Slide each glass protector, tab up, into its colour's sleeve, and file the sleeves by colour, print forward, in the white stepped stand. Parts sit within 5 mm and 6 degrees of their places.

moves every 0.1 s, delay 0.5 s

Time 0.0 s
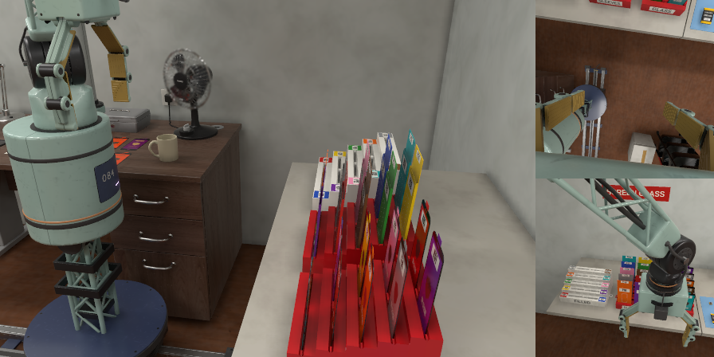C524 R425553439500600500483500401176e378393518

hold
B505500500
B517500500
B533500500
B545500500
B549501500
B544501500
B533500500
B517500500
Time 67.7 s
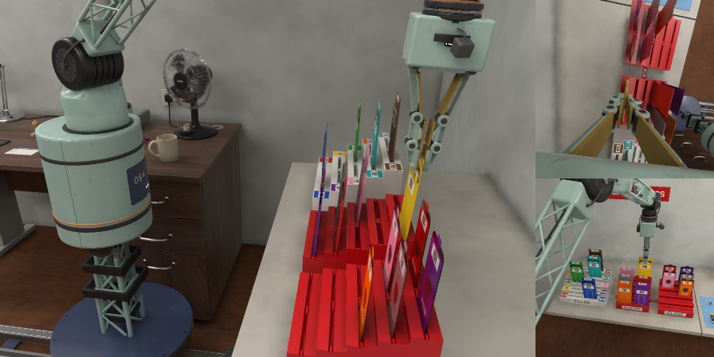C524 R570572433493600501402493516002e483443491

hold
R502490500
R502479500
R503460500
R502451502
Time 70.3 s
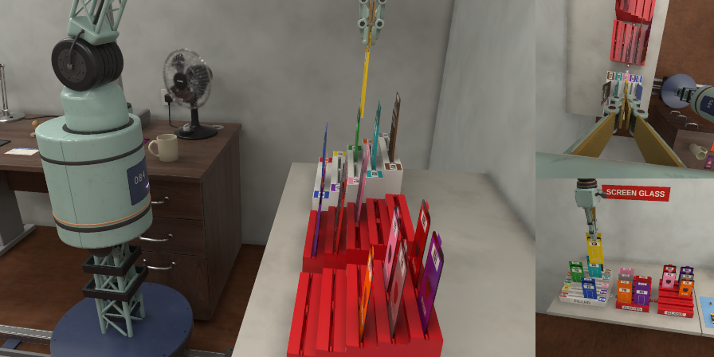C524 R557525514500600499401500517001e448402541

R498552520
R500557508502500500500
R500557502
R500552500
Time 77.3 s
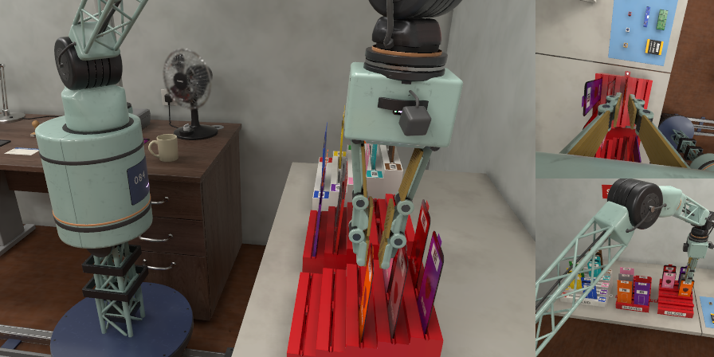C524 R538582375496600501401496516018e467456457

R501489500
R502477500
R502460500
R502451502
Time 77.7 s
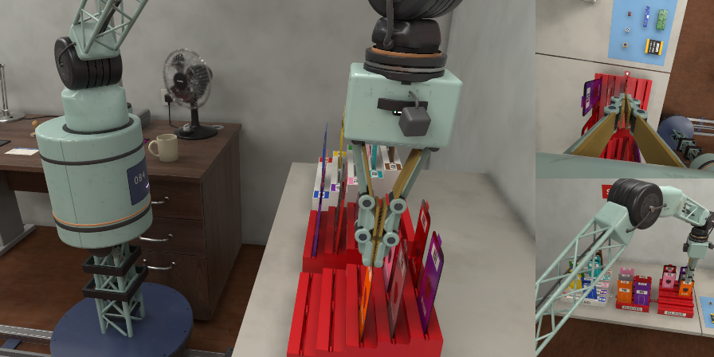C524 R537582375496600501401496516000e467456457

R501447512
R501450523
R499459536
R498465546
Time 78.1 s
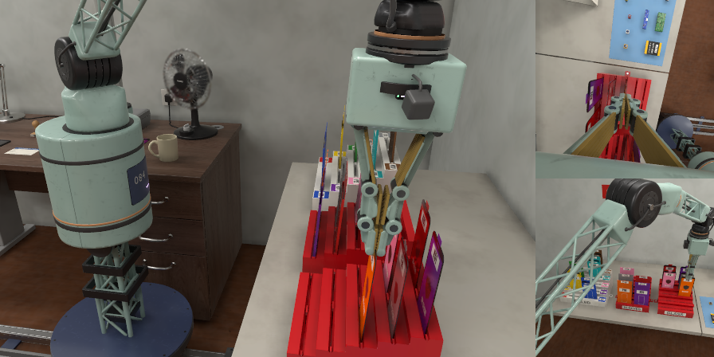C524 R538571375496600500401496516000e466453459

R497469551
R497471552
R497472553
R497472553
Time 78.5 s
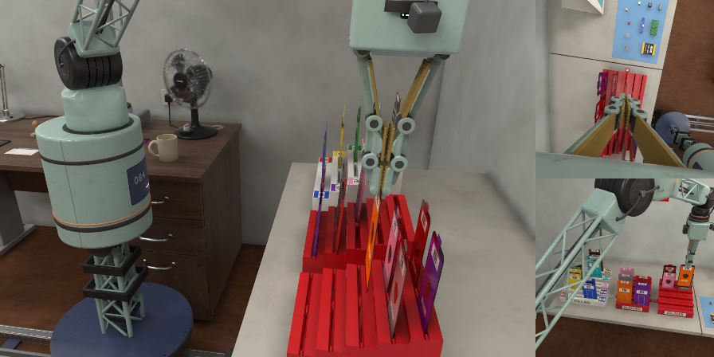C524 R538552386497600500401497516000e462442468

R497472553
R497472552
R498472553
R498474554
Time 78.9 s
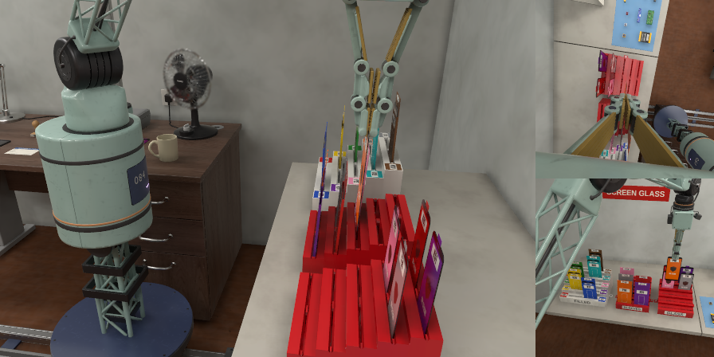C524 R537540408497600499401497516000e456426484

R497478556
R496483556
R496493555
R497505553
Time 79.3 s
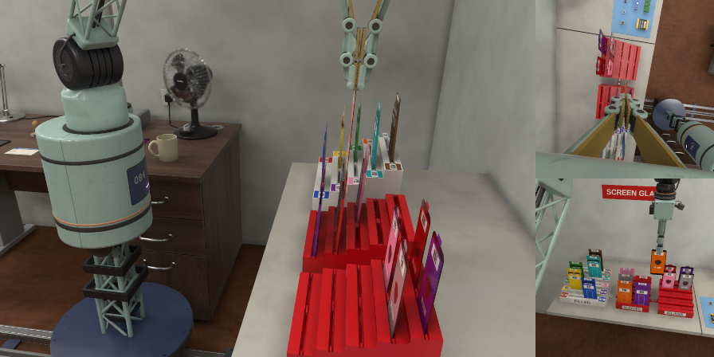C524 R536529427497600499401497516000e450414499

R497523544
R496537534
R497545519
R498544509
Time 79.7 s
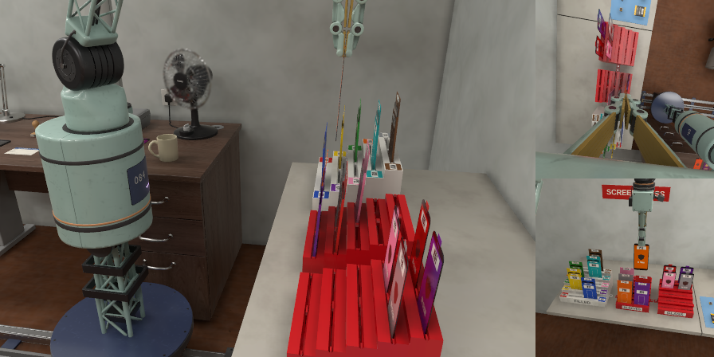C524 R534522450497600499401497516000e443405514

R499535503
R499525501
R499511500
hold
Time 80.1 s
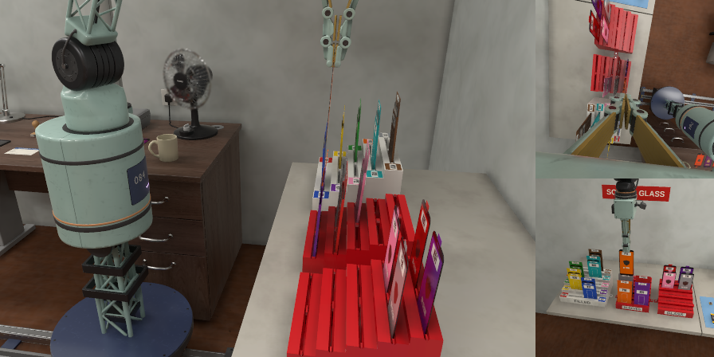C524 R533537465495600500401496516000e443404519

R500499500
hold
R501501500
R503507499
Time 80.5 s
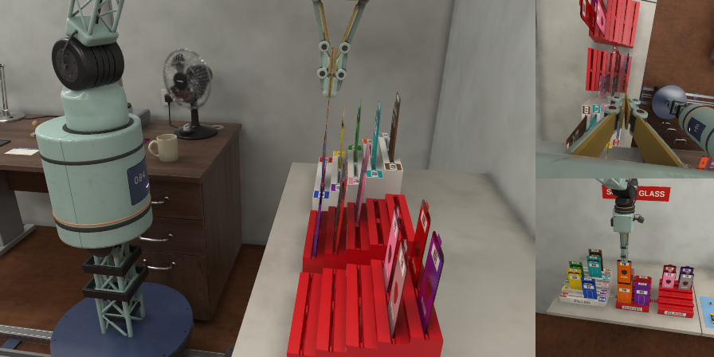C524 R532546465496600501401496516000e446406517

R505514498
R504521499
R501524500
R499532501500500500500
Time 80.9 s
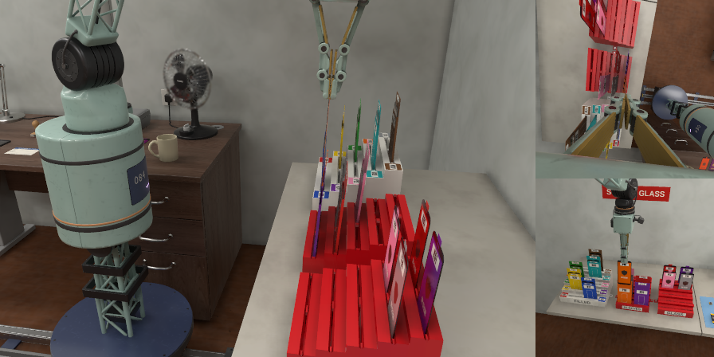C524 R532546465496600501401496516000e446406517

R499539500
R501544500500500501500
R502542500
R502534500
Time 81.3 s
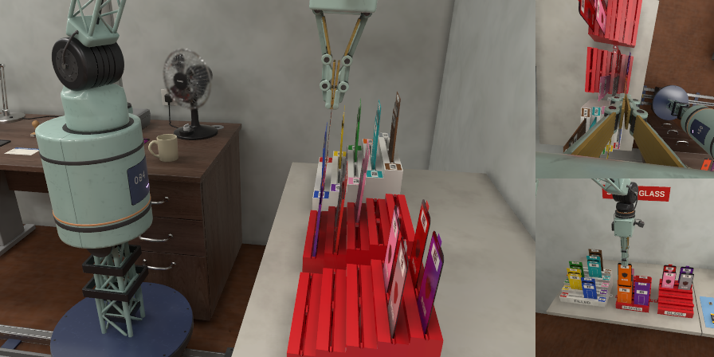C524 R534554465495600501401495516000e450409515

R502524500499500499509
R503514500
hold
R502500500
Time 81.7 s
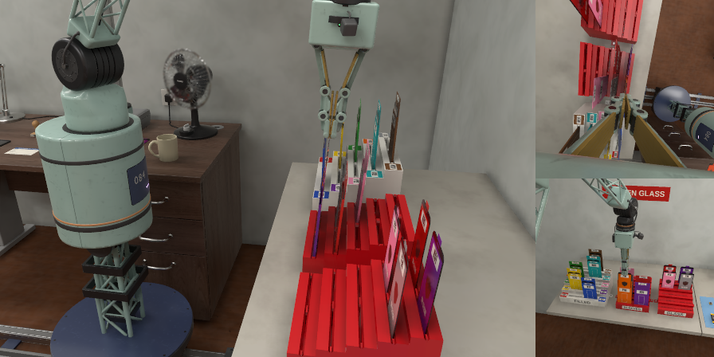C524 R533571465494600501402493516000e458414510

hold
hold
hold
hold
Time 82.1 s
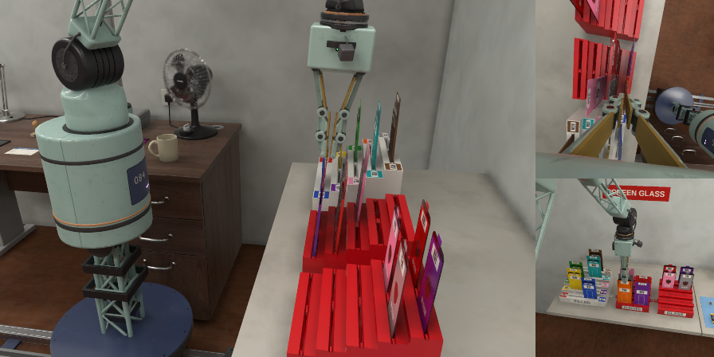C524 R533577465494600501402494516006e461417509

R501510500
R501520500
R501524500
R501519500500500499490
R499511500
R499504500
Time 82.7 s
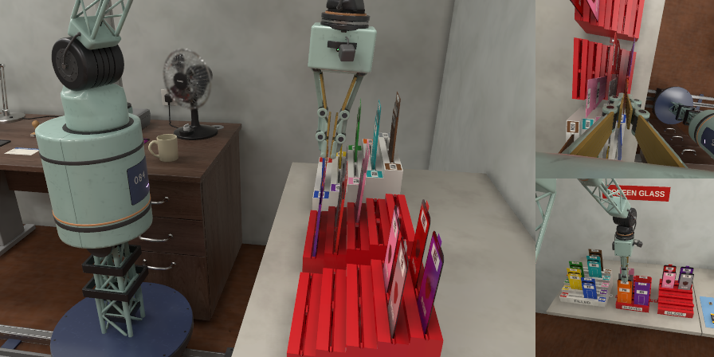C524 R533578465494600501402494516005e461417509

hold
R501501500
hold
hold
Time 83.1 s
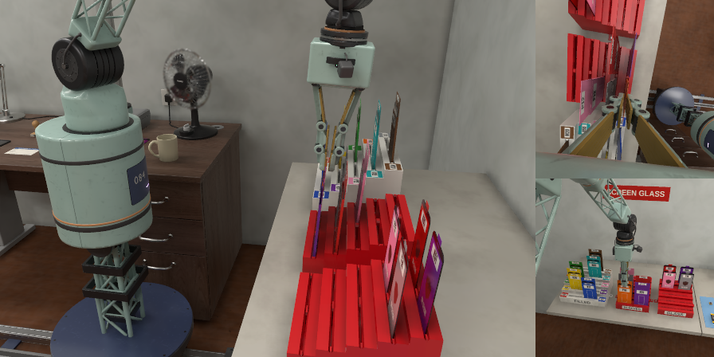C524 R532586465494600501402494516001e464420507

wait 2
R501492500
R502480500
R503462500
R503451499
R503444499
R503443500
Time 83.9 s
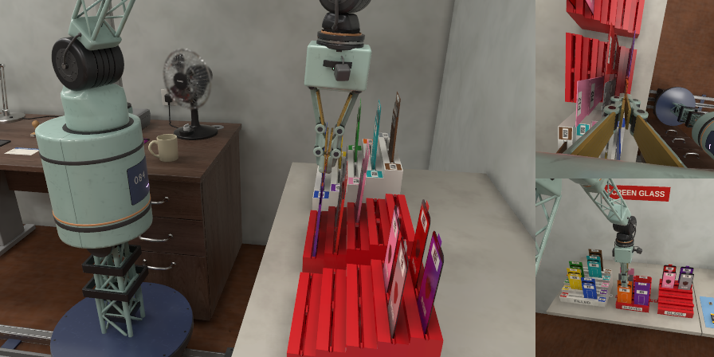C524 R532585465494600501402494516001e463419507

R503443500
R504443500500500500500
R506445505
R510448513501500499500
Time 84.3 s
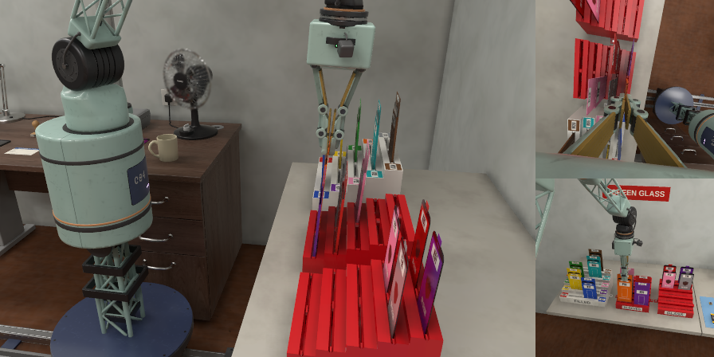C524 R533570465495600500401495516001e455412512

R516455525
R520463535500500500500
R524474544500500500500
R525481548500500499500
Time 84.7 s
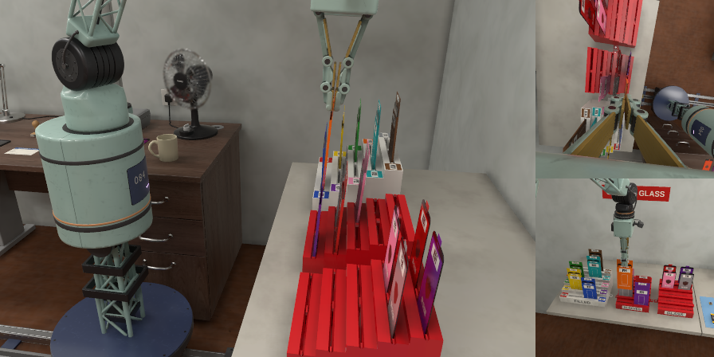C524 R535546465496600500401496516001e447406517

R525484549
R526485549501500499500
R527486549
R525487549501500499500
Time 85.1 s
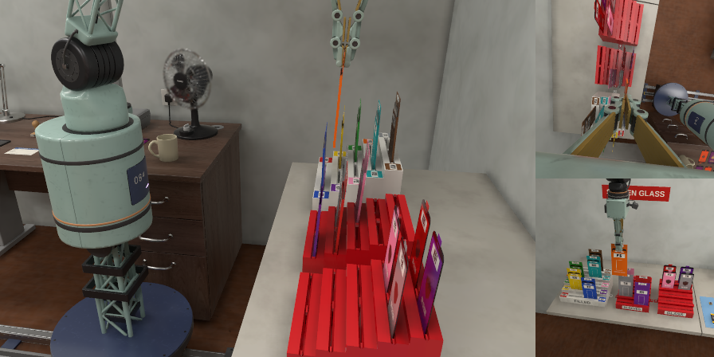C524 R542529476497600500401497516001e445403526

R526487549501500498500
R525487549
R526487549502500498500
R526488549
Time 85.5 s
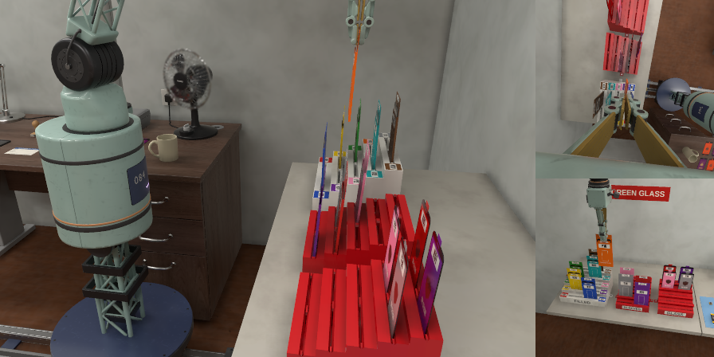C524 R552522496498600499401498516001e448403534

R524493545
R521503538501500498500
R514519526
R508530515
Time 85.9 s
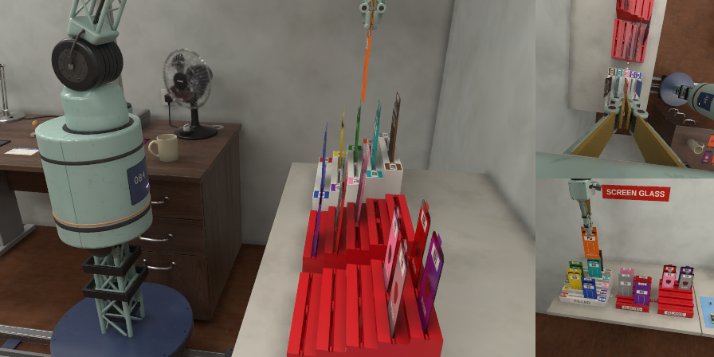C524 R562517517499600498401499516001e452404542

R504544506
R502553502
R500557499
R500555499
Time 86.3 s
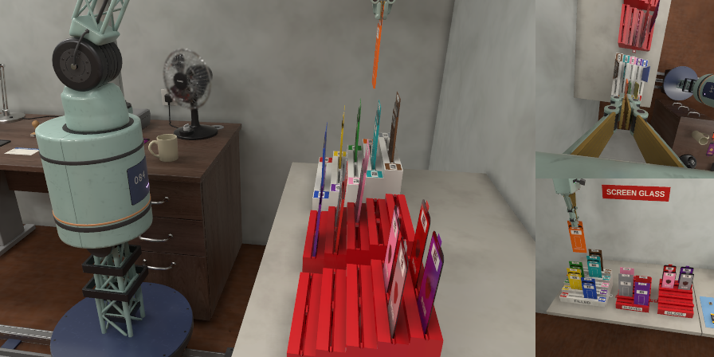C524 R572516534500600498401500517001e457407549

R500551499
R500544500
R500532500
R500521500
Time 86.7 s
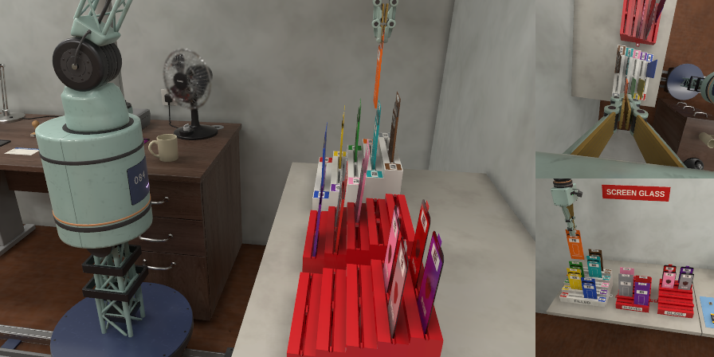C524 R573537537500600499401500517001e463410549

R500509500
hold
R499500500
hold
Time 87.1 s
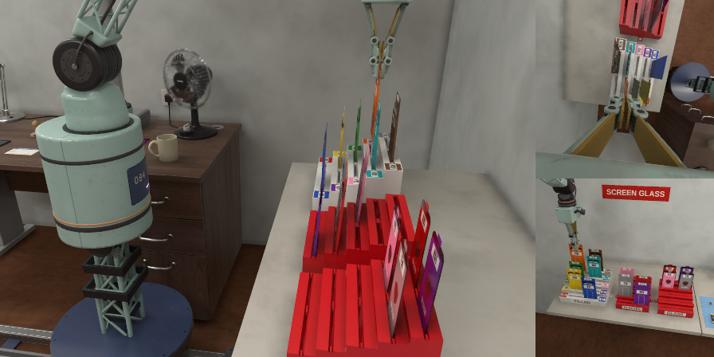C524 R573555537500600500401500517001e470415548

hold
R500507500
R500515500
R500523500
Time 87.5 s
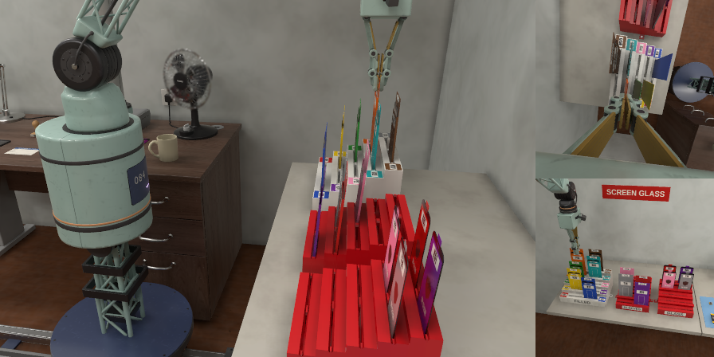C524 R574558537501600500401501517001e471415548

R500524500
R500519500
R501511500500500500510
R500504500500500500509
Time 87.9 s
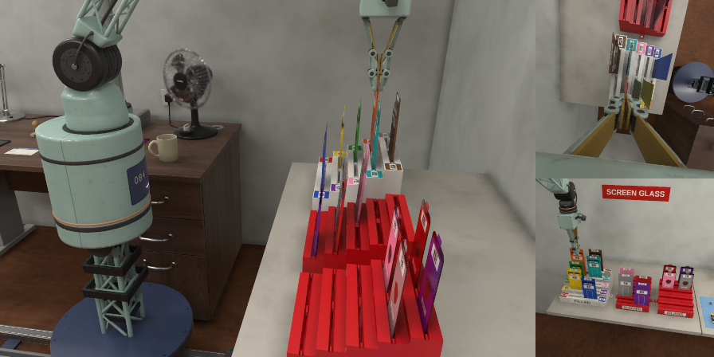C524 R573561537501600500401501517001e472416547

hold
hold
hold
hold
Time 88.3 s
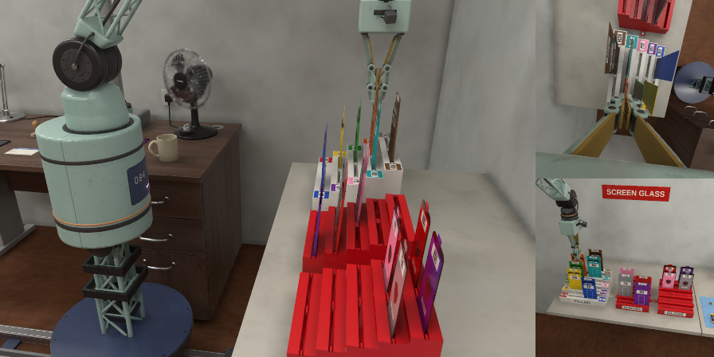C524 R573569537501600500401501517003e475419547

hold
hold
R500489500
R500477499500500500508
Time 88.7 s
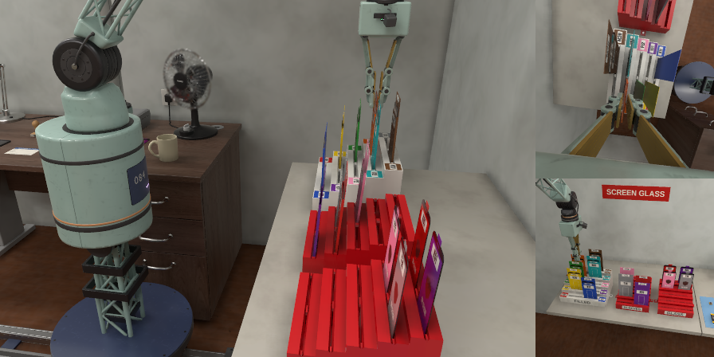C524 R573569537501600500401501517010e476419547

R499460498
R499451494
R497449483
R495457470
R494472457
R492484447
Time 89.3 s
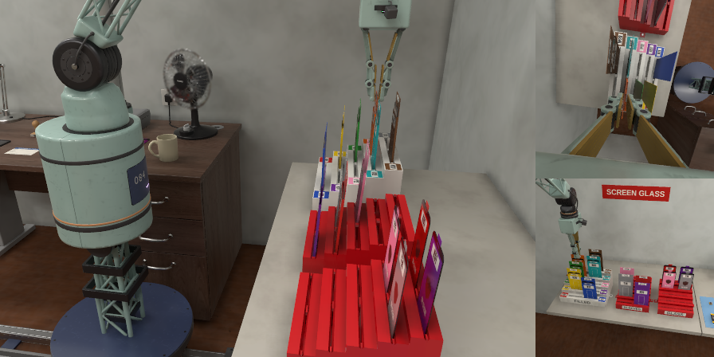C524 R573561537501600499401501517010e472416547

R492496441500500502500
R491504441500500502500
R492509442
R491510441499500501500
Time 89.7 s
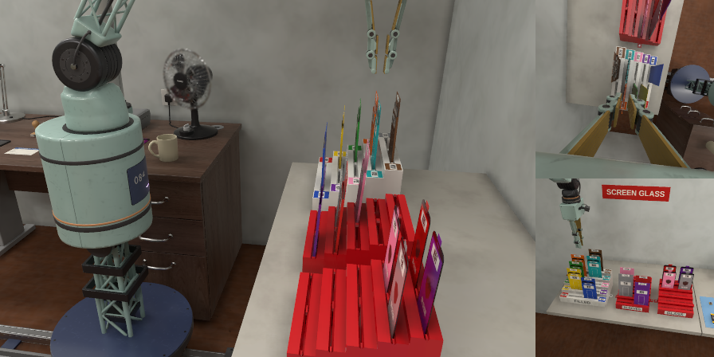C524 R572543526501600500401502516018e464411543

R491511441
R491512441499500501500
R491510442498500501500
R491511442498500501500
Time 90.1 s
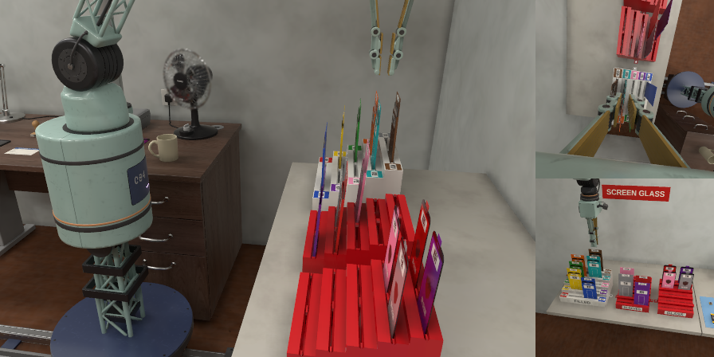C524 R568543502500600501401500516018e464413531

R492512442498500501500
R491510441498500501500
R492511442
R491511442499500501500
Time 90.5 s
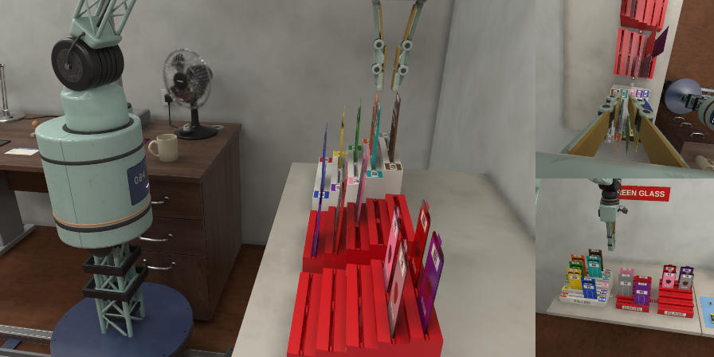C524 R564548474498600502401498516018e466417519

R491511442
R492511441
R492510442498500500500
R492511442
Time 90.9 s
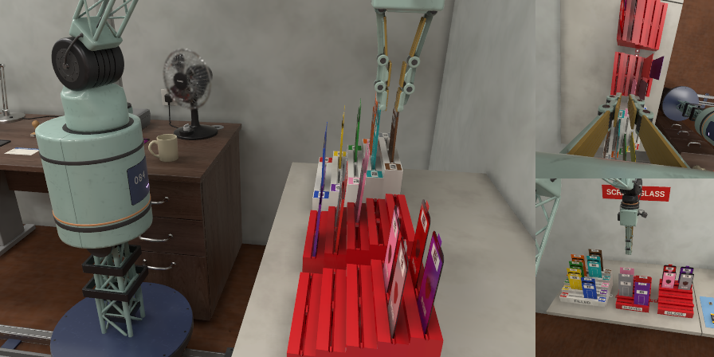C524 R561552450497600502401497516018e468423506

R492512442
R491513443498500500500
R492520448
R493527457
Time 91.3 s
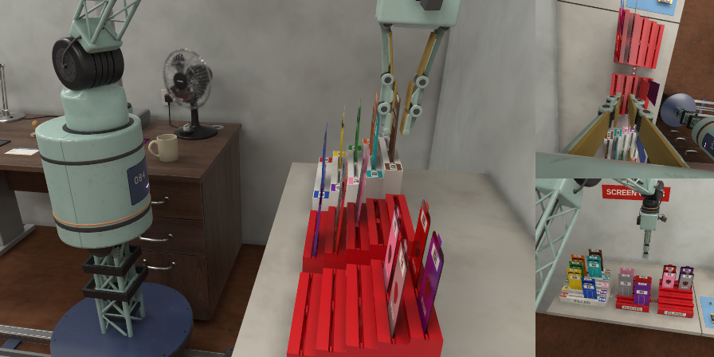C524 R557556429496600502401496516018e470431491

R495535473
R497539488
R499534497
R500524500
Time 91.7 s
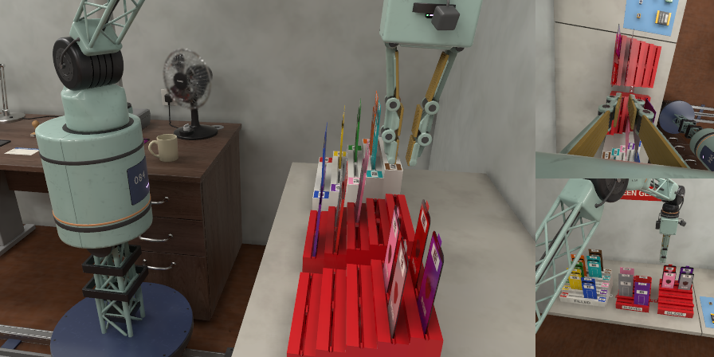C524 R553563404496600502401495516018e472442477

R500510501
R500503501
hold
hold
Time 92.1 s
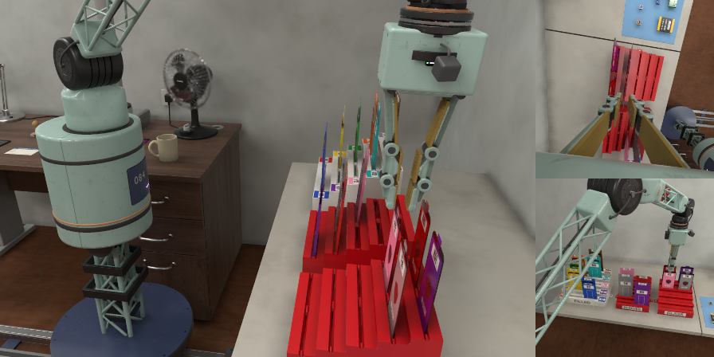C524 R552577398496600502401495516018e474450470

R500500500500500500482
hold
hold
hold
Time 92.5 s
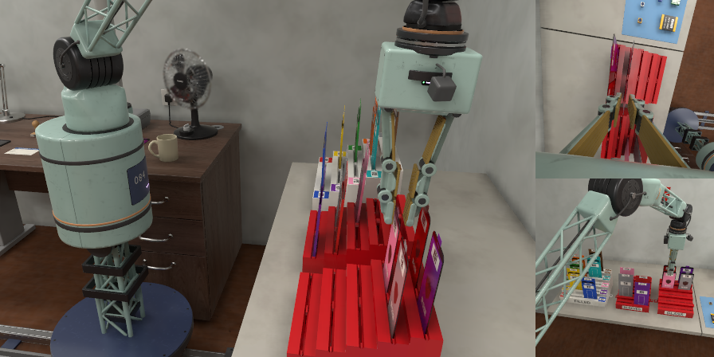C524 R552579398496600501401496516018e474450471

hold
hold
R501498500
R502490500
R502477500
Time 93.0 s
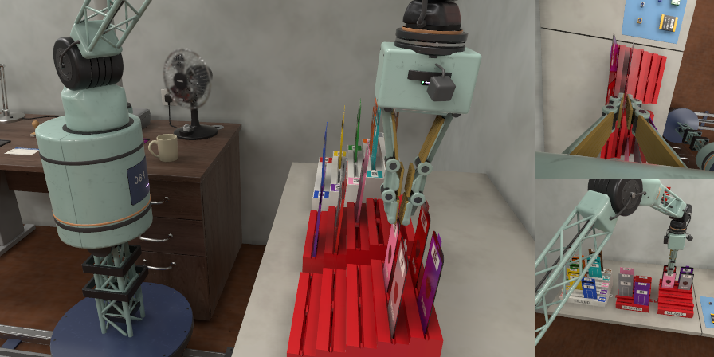C524 R552579398496600501401496516000e474450471

R502459500
R502449502
R502448510
R502451521
R502456535
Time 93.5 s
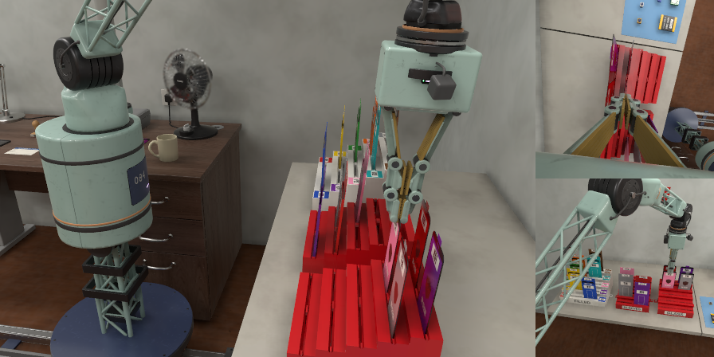C524 R552575398496600501401496516000e474449471

R502463544
R501468549
R500470550
R500471551
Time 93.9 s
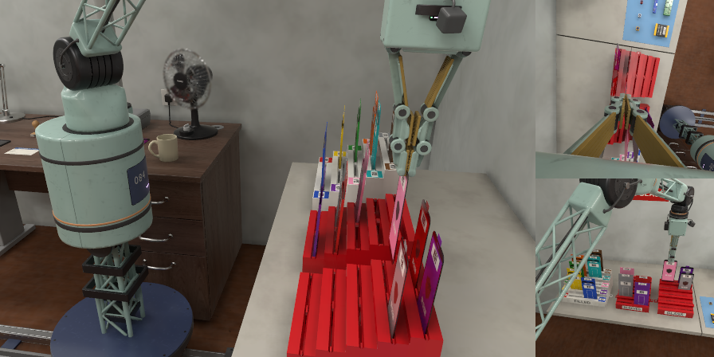C524 R553554402497600500401497516000e470440477

R501471552
R501471551
R501472551
R501476550
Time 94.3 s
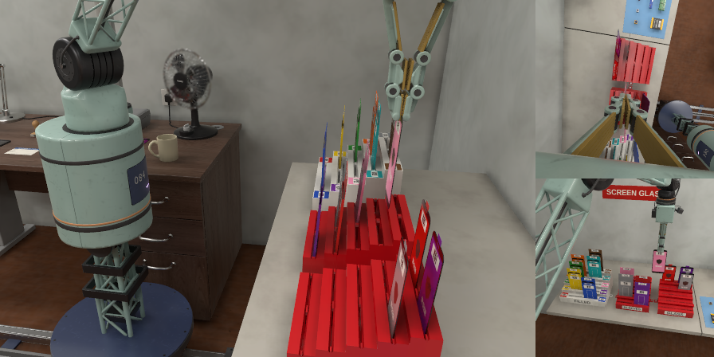C524 R553539424497600499401497516000e465427491

R501483549
R500497541
R499512531
R499528518
